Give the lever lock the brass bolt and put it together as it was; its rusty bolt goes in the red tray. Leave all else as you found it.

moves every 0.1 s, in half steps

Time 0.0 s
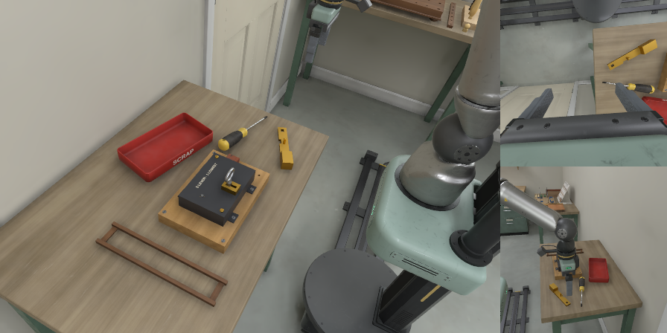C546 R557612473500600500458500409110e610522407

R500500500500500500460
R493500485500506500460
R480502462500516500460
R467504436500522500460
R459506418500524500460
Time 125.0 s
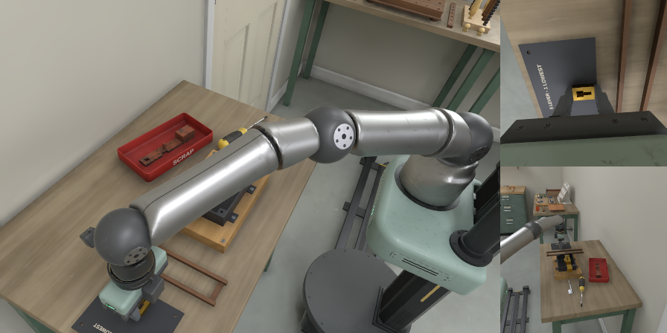C546 R469665315500600500543500590036e543595365

R502478504500512500500
R506456512500524500500
R513444524499532502500
R519446532499534502500
R523454540500536500500
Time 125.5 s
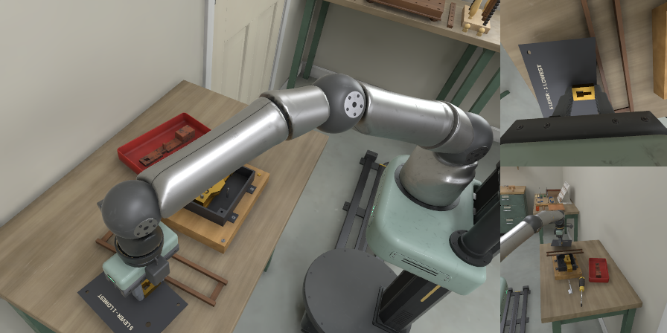C546 R472655320500600500562500579036e545583372

R528462544500536500500
R530470548500534500500
R531474550499534502500e518440554
R530478552499536502500e521444551
R531480553500536500500
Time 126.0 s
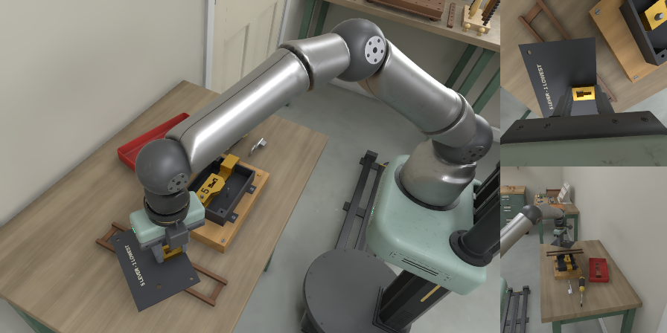C546 R481648335500600500587500550036e550565385

R532482552500534500500
R532486552500534500500
R531486553500536500500
R531488553500536500500
R533490554500534500500
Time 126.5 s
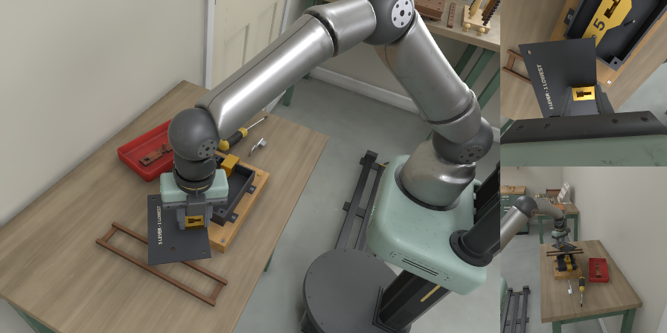C546 R490645350500600500598500518036e558552395

R533492554500534500500
R531492553500536500500
R531492553500536500500
R533494554502536501500
R533496554502534501500
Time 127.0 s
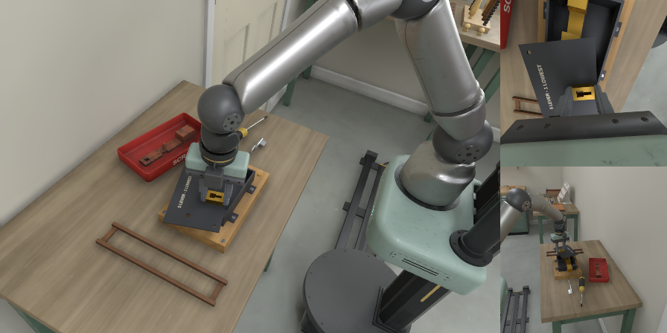C546 R498644363500600500599500486036e568542401

R533498554500534500500
R531502553500534500500
R525512541499530502500
R518518530502522501500
R510512517
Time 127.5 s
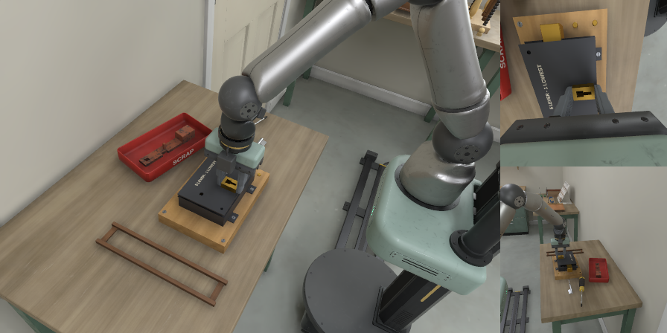C546 R506647376500600500591500458036e575537404

R502502504502502501500
hold
R500496500
hold
R500502500499500502500
R500510500
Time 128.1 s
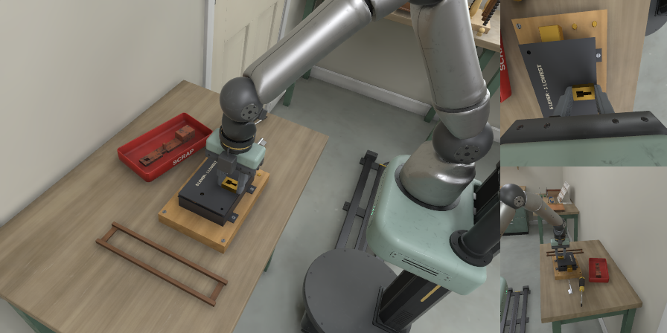C546 R506648376500600500591500458036e575537404

R500510500
R500504500
R500500500
hold
hold
R500500500500500500510
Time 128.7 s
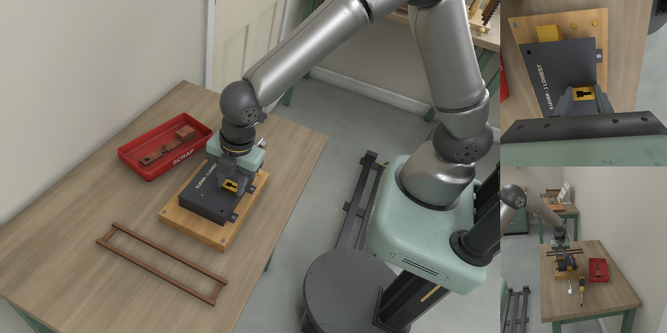C546 R506649376500600500591500458036e574538404

R500500500500500500509
hold
hold
hold
hold
R501476503503500499500
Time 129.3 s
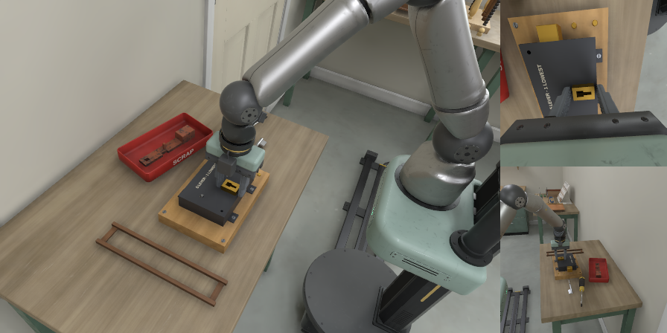C546 R506649377500600500591500458045e574538404

R505454511507500497500
R514462546512500494500
R522482584516500491500
R527496601518502491500
R529504603521500490480
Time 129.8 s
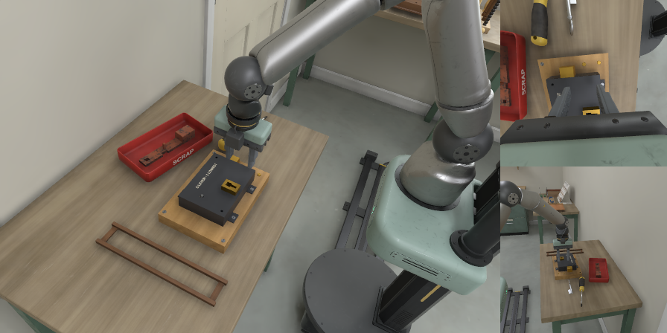C546 R511642395506599514590500457043e580534406

R529516603521500490500
R529526603521500490500
R526538593521500490500
R522552581520500489500
R516556555517500493500
